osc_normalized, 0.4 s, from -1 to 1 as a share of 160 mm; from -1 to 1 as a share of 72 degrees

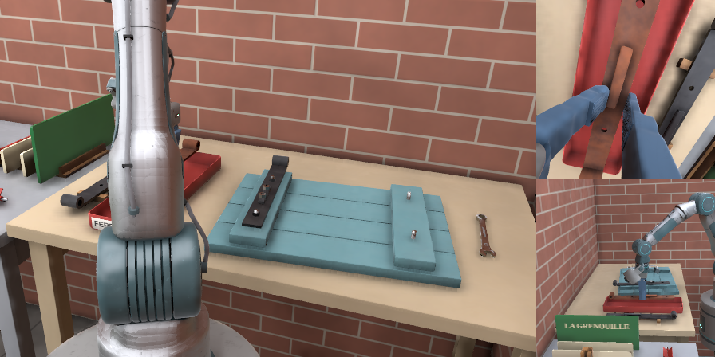R 489 237 68, 0 0 -100, 1 100 0, 25. Base. Camera -460 -280 518, 88 23 -41, 27 -96 4

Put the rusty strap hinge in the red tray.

[-0.019, -0.009, -0.108, -0.005, 0.004, -0.007, 0.60, 0.000, 0.000, 0.000]
